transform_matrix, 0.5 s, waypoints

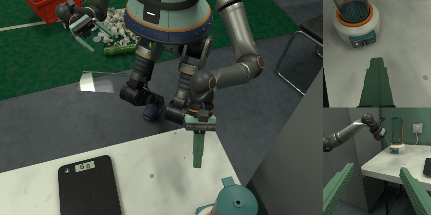R 374 -62 205, 28 96 -7, 94 -29 -18, 80. L 590 408 116, 62 29 -73, 48 -88 6, 0. Camera 943 486 824, -54 -29 -79, -48 88 0
right matrix: 0.192 0.942 0.277 0.374 0.017 -0.285 0.958 -0.062 0.981 -0.179 -0.071 0.205; gripper: 0.080
left matrix: 0.621 0.478 0.621 0.590 0.382 -0.877 0.293 0.408 0.685 0.056 -0.727 0.116; gripper: 0.000

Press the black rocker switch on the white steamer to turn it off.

right matrix: 0.192 0.942 0.276 0.374 0.017 -0.284 0.959 -0.062 0.981 -0.179 -0.070 0.206
left matrix: 0.623 0.614 0.485 0.617 0.487 -0.789 0.374 0.434 0.612 0.004 -0.791 0.076
